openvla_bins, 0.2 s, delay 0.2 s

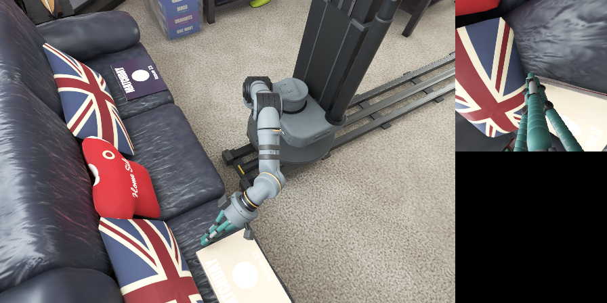R -73 293 983, -67 67 32, 25 -20 95, 2. Base. Camera 1443, 1 -54 -84

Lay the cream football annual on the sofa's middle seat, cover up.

138 147 114 113 137 124 0 128 128 128
